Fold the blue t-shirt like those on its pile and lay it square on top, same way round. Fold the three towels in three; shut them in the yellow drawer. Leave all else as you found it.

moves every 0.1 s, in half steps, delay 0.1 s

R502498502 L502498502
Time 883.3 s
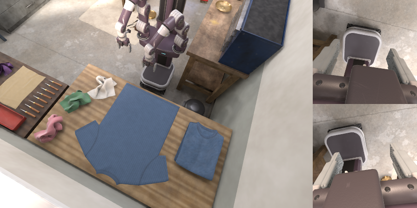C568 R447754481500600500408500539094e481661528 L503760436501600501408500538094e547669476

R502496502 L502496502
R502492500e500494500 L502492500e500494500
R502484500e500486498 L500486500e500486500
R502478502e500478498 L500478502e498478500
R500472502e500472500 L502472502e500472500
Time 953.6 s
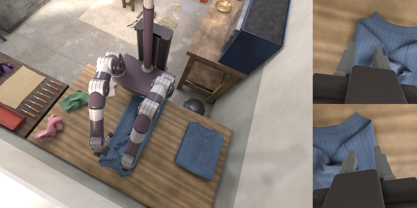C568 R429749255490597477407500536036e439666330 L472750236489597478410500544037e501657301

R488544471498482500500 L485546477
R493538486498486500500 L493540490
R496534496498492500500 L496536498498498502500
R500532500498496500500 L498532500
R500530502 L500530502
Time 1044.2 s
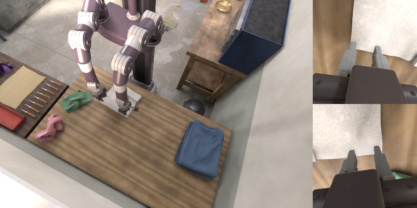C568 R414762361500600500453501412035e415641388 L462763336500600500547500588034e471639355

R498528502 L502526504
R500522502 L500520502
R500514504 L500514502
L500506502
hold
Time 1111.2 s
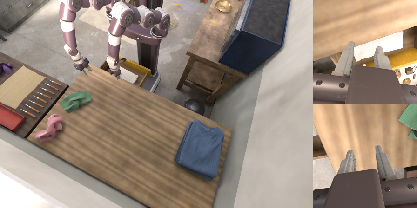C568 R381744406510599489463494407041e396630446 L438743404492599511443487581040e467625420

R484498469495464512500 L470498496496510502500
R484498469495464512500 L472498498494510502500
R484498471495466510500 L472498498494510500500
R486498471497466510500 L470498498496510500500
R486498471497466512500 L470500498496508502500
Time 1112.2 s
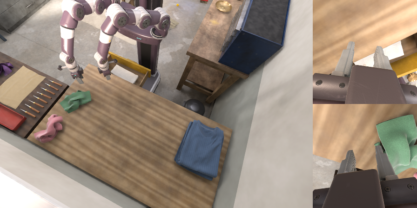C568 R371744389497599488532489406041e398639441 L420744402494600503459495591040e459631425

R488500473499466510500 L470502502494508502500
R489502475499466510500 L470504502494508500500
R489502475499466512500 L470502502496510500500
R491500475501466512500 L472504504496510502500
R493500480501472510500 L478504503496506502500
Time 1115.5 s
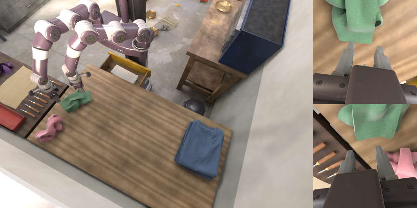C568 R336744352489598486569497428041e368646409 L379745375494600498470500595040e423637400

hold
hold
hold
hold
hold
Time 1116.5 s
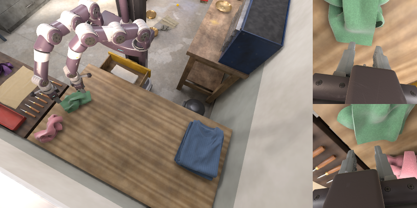C568 R335752352493599488567496426038e366655408 L379753376496600496467502594037e420643400

R500556506502508494500 L503556510496494498500
R500544504502504498500 L504544506498496498500
R502536502500502498500 L504536502
R504530500 L504530500
R502518502 L502520500
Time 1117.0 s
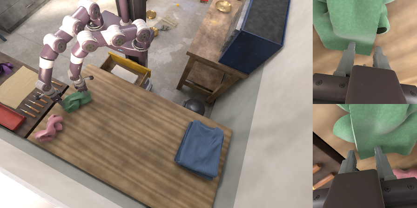C568 R334765352497599490563495423038e365670409 L379766377499600494464505593037e418654401

R502508502 L502508500
L502502502
hold
hold
hold
L502502500
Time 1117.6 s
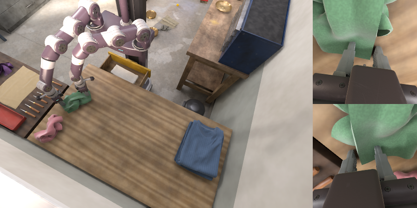C568 R334765352497599490563494423038e365671409 L379768377499600494464505593037e418656401

L502504500
hold
hold
L502504500
L502508500
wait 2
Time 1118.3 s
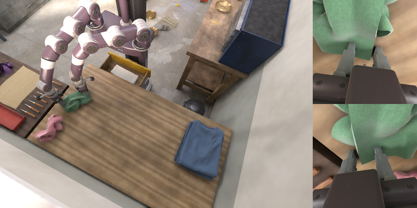C568 R334765352496599489563494423038e365671409 L379768377499600494464505593037e418656401

R504504500502500502494 L504506498500500500494
R506504498 L504506494
R506504498500500500494 L504508494500500502495
R504504500500500500495
hold
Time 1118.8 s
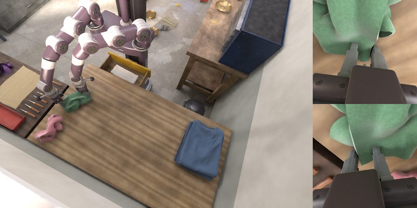C568 R335765352496599489563494423027e365671409 L379768376498600493463506593028e418656400

hold
hold
hold
R504504500502500500494 L504506498502500500494
R506504498 L506506494
R506504498500500502497 L504508496500500500495
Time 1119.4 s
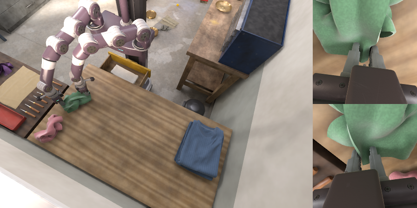C568 R335765351497599490563494423021e366672409 L379768375499600494463505593022e418656400

R504504500
hold
hold
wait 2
R504504500502500500494 L504508498502500500494
R506504498 L504508496
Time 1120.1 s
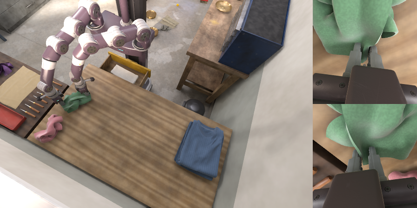C568 R335765351496599490563494423014e366672409 L379768375499600493463506593012e418656399

R506506500500498500497 L504508498502500500497
L504508500
hold
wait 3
R506504498502500500495 L506508498500502500497
R508504496 L506508494
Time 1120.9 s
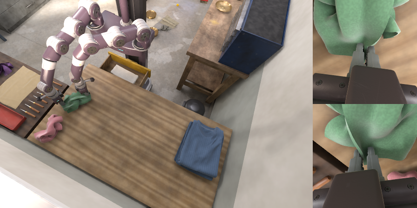C568 R335765351496599489564494423013e366673409 L380768374499600494463505593009e418656399

L506508496500500500497
hold
R504506500500500502496
R504506500500500500504 L504508498502500500504
R504504500500500500504
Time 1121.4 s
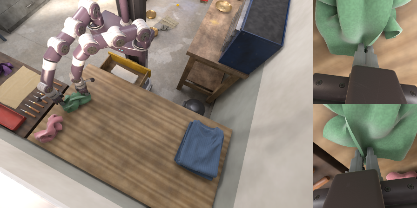C568 R336765350496599490564495423010e366674408 L380768374499600494463505593004e419657399

L506508500500500500500
hold
hold
hold
R504494500500502502500 L506496500502500500500
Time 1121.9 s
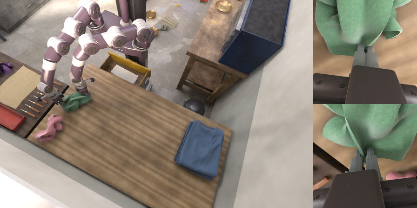C568 R336765350496599490564495423010e366673408 L380768374498600494463505593005e419656399

R504482500498504502500 L508482498502500502500
R504466500498506502500 L508464498504502504500
R504450502498508502500 L510450501504502504500
R504446504496512502500 L512444499502502504500
R506448504494514502500 L514446497500504504500
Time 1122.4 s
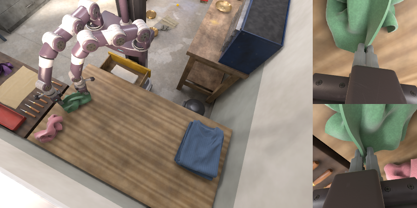C568 R336756350494599487558493419010e367659408 L382758373495600496464502593005e421645398

R508450504494514502500 L516448493498504506500
R510450505494514502500 L519450491496506506500
R514450505494514500500 L525450489496506506500
R514450505494514500500 L527452490496506506500
R514460505494512500500 L523462489496504504500
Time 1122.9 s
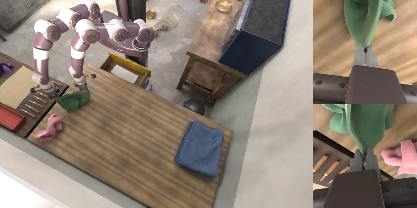C568 R339743351491598481547488413010e369643410 L387744370488599493469503595005e428630397

R512472505496510500500 L516474493496502502500
R506486504 L510486497
R502496502
hold
hold
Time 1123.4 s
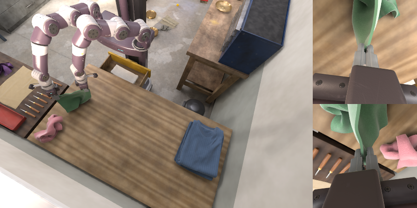C568 R340739351490598480543486411010e370639410 L389741369487599491470505595005e430627397

hold
hold
hold
hold
hold
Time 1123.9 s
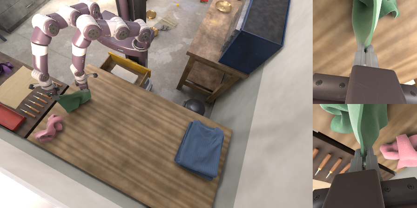C568 R340739351490598480543486411010e370639410 L389741369487599491470505595005e429627397

hold
R506484500496506500500 L508484494496506504500
R508468500492512500500 L515468485492510508500
R512450501488518501500 L523452475489512509500
R516440499486522501500 L528440468485514509500
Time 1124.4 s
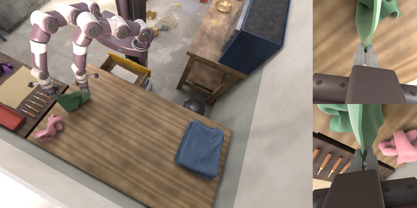C568 R341733351488596475535481408010e371632412 L391735366482597487476508597005e434621397

R518436497484524499500 L530436464483514509500
R518436497484524497500 L528436462481516509500
R520438497484524495500 L528438460480516507500
R520440495482522495500 L528440460480514507500
R520440495482522495500 L527440455478516505500
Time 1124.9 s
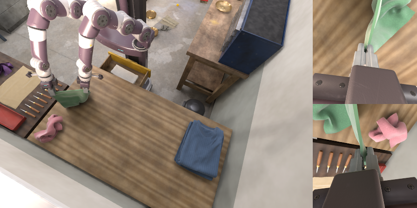C568 R346716350483591463513465407011e377618419 L399718355471592474488524596005e446608398

R522440495482522493500 L527440453478518501500
R524442495482522493500 L527442451478518499500
R526442496484522491500 L527442449478520497500
R526442494485522489500 L525442447478520495500
R527444492483520489500 L525442445478520495500
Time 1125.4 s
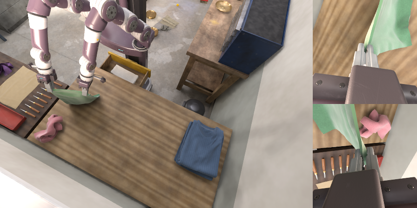C568 R352700348481586452490450414011e383607426 L405702342466586461506543590004e455601400

R531446492483520489500 L523444445476520493500
R533446492483520489500 L523446445476518491500
R533446492483518487500 L523446441476518491500
R533448492483518485500 L521448441476518491500
R527458492487514487500 L517460453480514493500
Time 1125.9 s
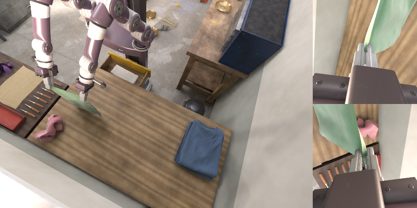C568 R361686346481579441469439428011e389599433 L410687326465579450526559576004e462598400

R520472493490510491500 L512472467486508495500
R512484497 L507484482492504498500
L504494496496502498500
R500496504498500500500
R500498504
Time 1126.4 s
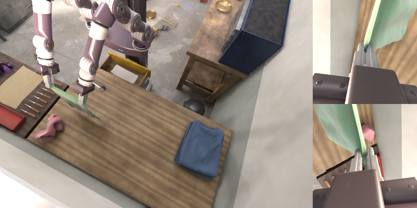C568 R363682345481577439463437432011e390598435 L412683321465577447531564571004e463598399

hold
hold
hold
L500498502
R498498504
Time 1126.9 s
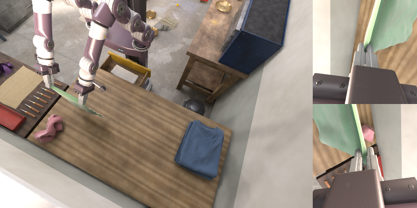C568 R363682345481577438463436432011e390598435 L412684321465577447531563571004e463598399

L500498504
R500498502
L502498502
hold
hold
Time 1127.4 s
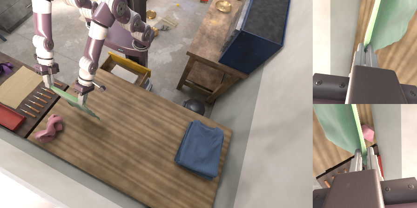C568 R363682345481577438463436432011e390598435 L412684321465577447531563571004e463598399

hold
hold
hold
hold
hold
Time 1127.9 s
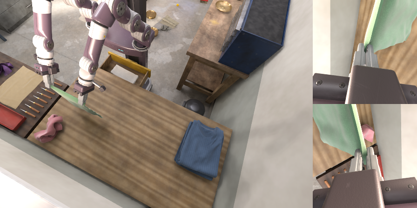C568 R363682345481577438463436432011e390598435 L412684321465577447531563571004e463598399

hold
hold
hold
hold
hold
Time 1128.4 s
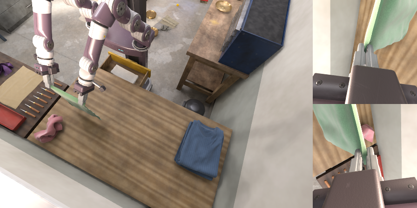C568 R363682345481577438463436432011e390598435 L412684321465577447531563571004e463598399

hold
hold
hold
hold
hold
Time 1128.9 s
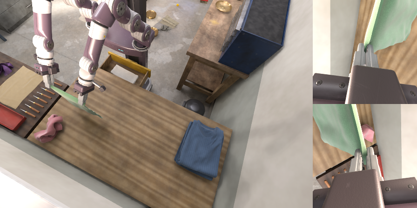C568 R363682345481577438463436432011e390598435 L412684321465577447531563571004e463598399

hold
hold
hold
hold
hold
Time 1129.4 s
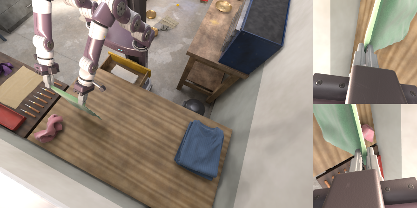C568 R363682345481577438463436432011e390598435 L412684321465577447531563571004e463598399

R502514504502500500500 L502514502
R502532504504500498500 L502530504502500498500
R504548506506500498500 L504548506506500496500
R505560510508500498500 L506560508506500494500
R507564518508500496500 L507564514506500494500
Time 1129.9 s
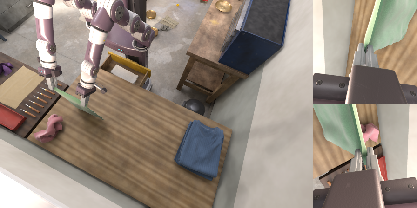C568 R364693346482580442462440429011e389602430 L412694322467580450533560573004e460602395

R511560525508500496500 L511562523506500496500
R514556529506500496500 L514556529506500496500
R516552533506500496500 L516552531506500496500
R516546533506500498500 L518548533506500496500
R516542533506500498500 L516544533504500496500
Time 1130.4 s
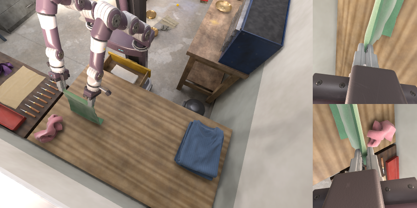C568 R367708353485584447461446425011e388606425 L416710329470584455534554577004e457607391

R518542535506500498500 L516542535504502496500
R520544543506500498500e502516496 L520544541506502496500e494508492
R521542547504500498500 L523542545506500498500e492514494
R525542552504500498500 L525544552504500498500
R525540552506500496500 L525544554504500498500
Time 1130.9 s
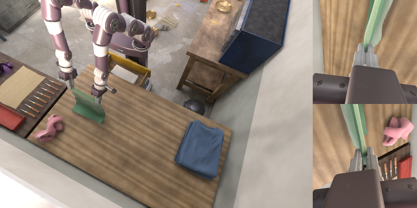C568 R373721364487586451460450423011e389610423 L421722341471586458536550579004e455610389

R525540552506500496500 L525542552506500496500
R525542552504500496500 L525542550506500496500
R523540551506500498500 L525542550506500496500
R525540552506500498500 L525542550506500496500
R525540552506498496500 L525542550506500496500
